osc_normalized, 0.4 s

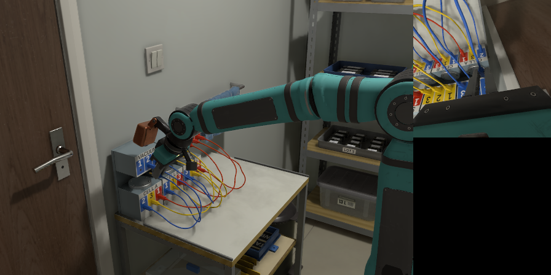R 696 215 190, 51 17 -84, -32 95 0, 12. Base. Camera -283 763 769, 74 -55 -39, -61 -79 -2

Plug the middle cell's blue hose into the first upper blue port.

[0.092, 0.026, -0.003, 0.011, -0.007, 0.000, 0.99, 0.000, 0.000, 0.000]
